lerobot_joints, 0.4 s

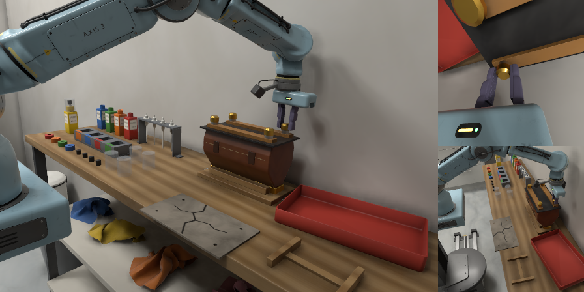R joints 27 54 11 57 -33 82 -37, 677 -251 187, 0 1 -100, 8 100 1, 23. Torso joints 541. Base. Camera -27 -654 350, 72 63 -28, 67 -74 5
{"j1.pos": 27.3, "j2.pos": 54.4, "j3.pos": 11.4, "j4.pos": 57.0, "j5.pos": -32.8, "j6.pos": 82.3, "j7.pos": -36.5, "grip.pos": 33, "t1.pos": 540.6, "forward.pos": 0.0, "left.pos": 0.0, "turn_left.pos": 0.0}

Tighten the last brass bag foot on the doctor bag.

{"j1.pos": 23.4, "j2.pos": 56.3, "j3.pos": 2.6, "j4.pos": 52.1, "j5.pos": -26.6, "j6.pos": 85.0, "j7.pos": 10.6, "grip.pos": 0, "t1.pos": 539.3, "forward.pos": 0.0, "left.pos": -0.1, "turn_left.pos": 0.0}
